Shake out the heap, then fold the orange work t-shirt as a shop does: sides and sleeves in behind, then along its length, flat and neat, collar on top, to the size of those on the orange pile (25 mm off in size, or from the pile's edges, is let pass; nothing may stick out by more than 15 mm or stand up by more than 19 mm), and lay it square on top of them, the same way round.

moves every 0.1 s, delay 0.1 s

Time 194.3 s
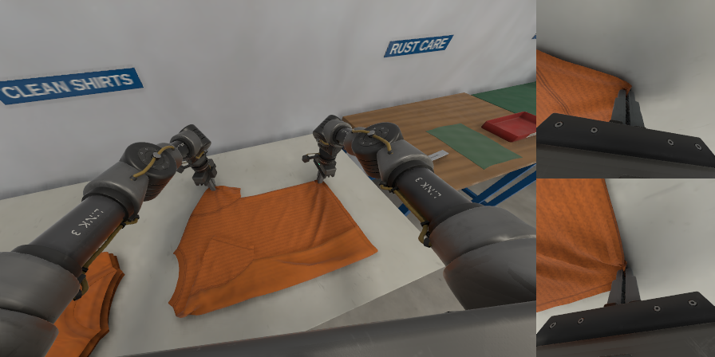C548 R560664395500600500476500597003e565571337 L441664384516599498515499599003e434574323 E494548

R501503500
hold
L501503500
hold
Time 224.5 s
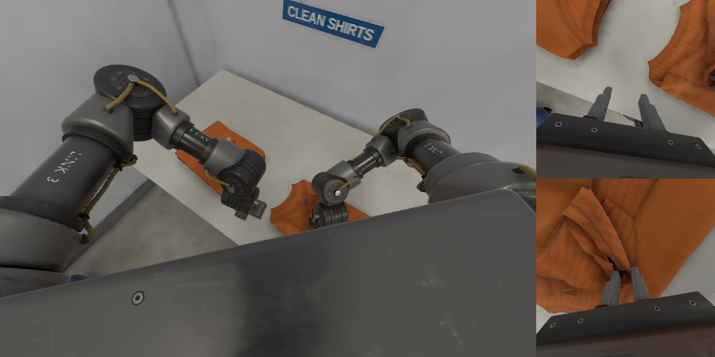C562 R546686293501600500501500400013e589594333 L485659305502598518591506459048e439560321 E488562

hold
R499500500500500500495
R500500500500500500495
hold
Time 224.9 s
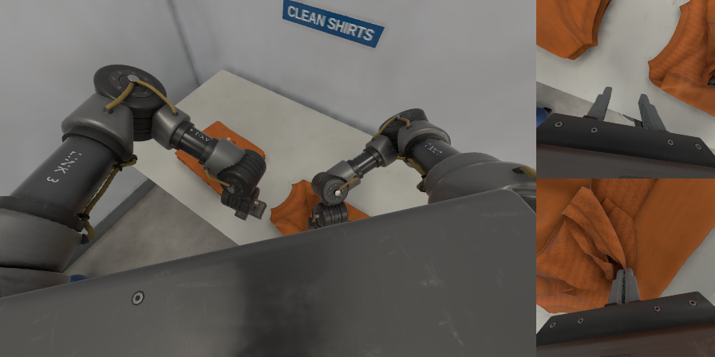C562 R546687293501600500501500400002e589594333 L485659305502598518591506459048e439560321 E488562

hold
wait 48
R499498499
R498496499
R498493499
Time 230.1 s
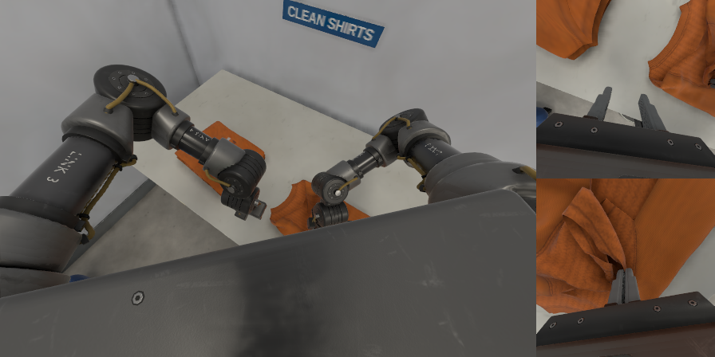C562 R545686293500600500501500400002e588594333 L485659305502598518591506459048e439560321 E488562

R498491500
R497490499500500501500
R496490498
R495492498
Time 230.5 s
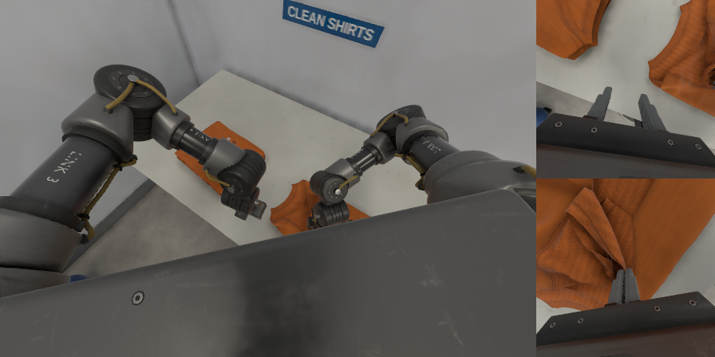C562 R545682293500600500501500400002e586592335 L485659305502598518591506459048e439560321 E488562

R493494498
R493497498
R492499498
R492500498
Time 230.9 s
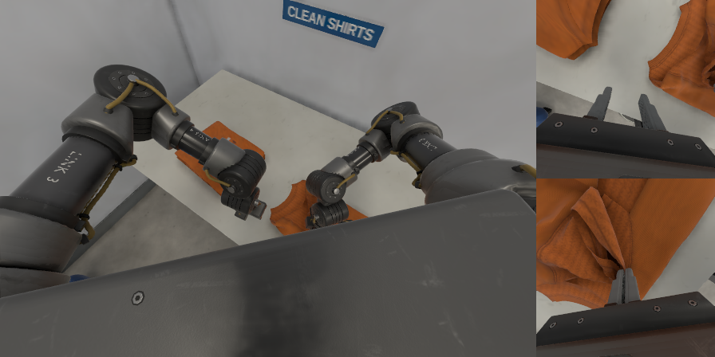C562 R542680292499600500501500400002e581591336 L485659305502598518591506459048e439560321 E488562

R492501498
R491501498
R490502498
R489502498
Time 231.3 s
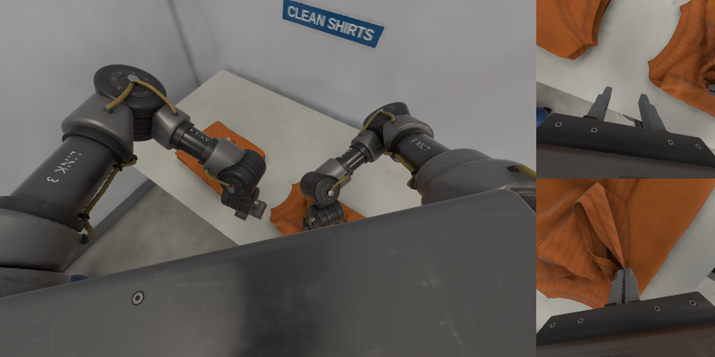C562 R538681291500600500501500400002e576593336 L485659305502598518591506459048e439560321 E488562

R491503498
R493503498
R495502499
hold
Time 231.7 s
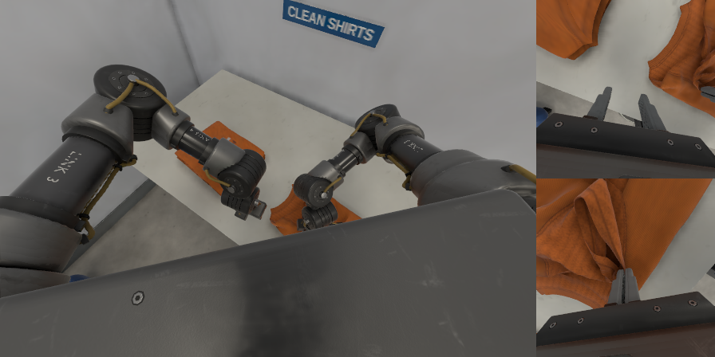C562 R535682290500600500501500400002e573594336 L485659305502598518591506459048e439560321 E488562

R499500500
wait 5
R501497501
R503493502500501500500
R505488505
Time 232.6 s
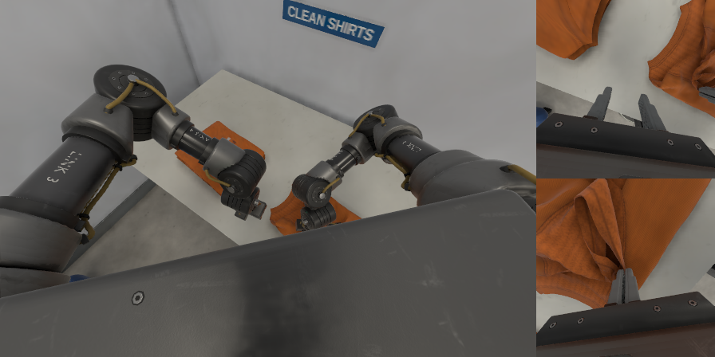C562 R535681291500600500501500400002e573593337 L485659305502598518591506459048e439560321 E488562

R506484506500502500500
R508481509
R509479510500502500500e507476510
R510479511500502500500e509476508
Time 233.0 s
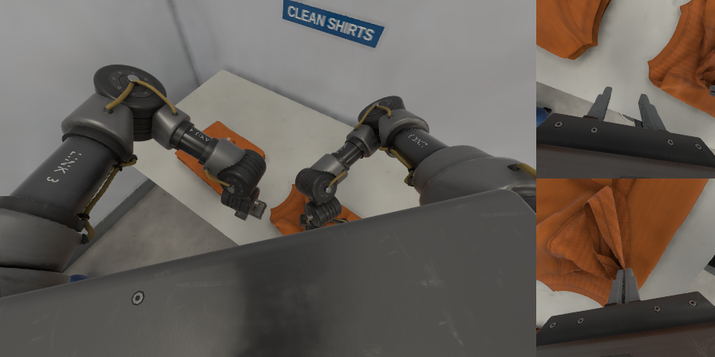C562 R538675294499600500499500400002e575586340 L485659305502598518591506459048e439560321 E488562

R511481512500502499500
R511483513500503499500
R511484513500504500500
R512484514500506500500
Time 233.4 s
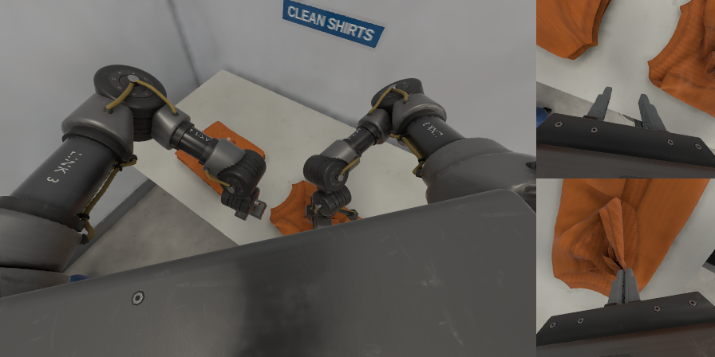C562 R542667299500600500495500400002e582577342 L485659305502598518591506459048e439560321 E488562

R513484516500507500500
R514484516500507500500
R514485517500507500500
R514486518500507500500
